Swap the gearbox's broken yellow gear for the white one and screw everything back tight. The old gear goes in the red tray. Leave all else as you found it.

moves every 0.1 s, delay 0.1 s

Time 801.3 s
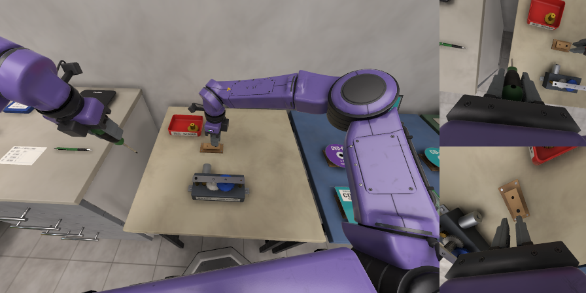C552 R497630357500600500518500598017e564548314 L427584325502595531600500495035e376540241 E492552

R503516508500481500500
hold
hold
hold
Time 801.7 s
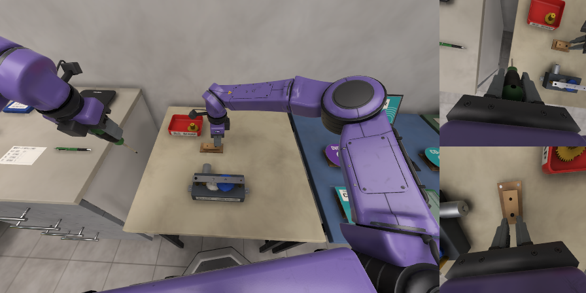C552 R498635360500600500495500600017e563552315 L427584325502595531600500495035e376540241 E492552

hold
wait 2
R496504500
R493509500
R493515500
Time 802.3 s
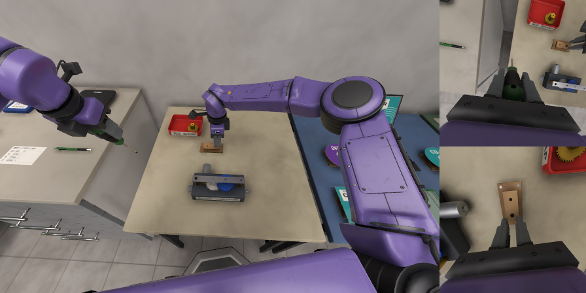C552 R497635360500600500495500600017e563552315 L427584325502595531600500495035e376540241 E492552

R496517500
R499513499
hold
R500502500501500501500
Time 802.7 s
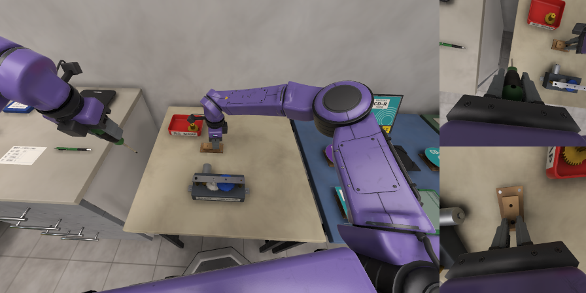C552 R496640360500600500495500600017e561555316 L427584325502595531600500495035e376540241 E492552

hold
R500500500
R500500500500500500482
hold
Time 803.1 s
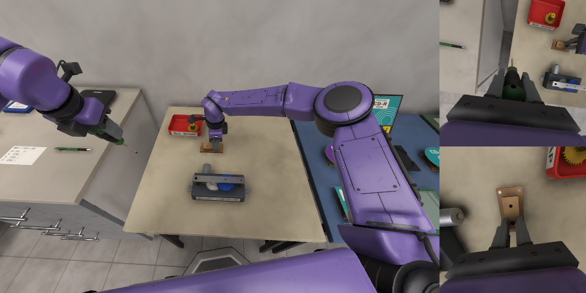C552 R496640360500600500495499600017e561555316 L427584325502595531600500495035e376540241 E492552

hold
hold
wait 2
R500493500
R502485498
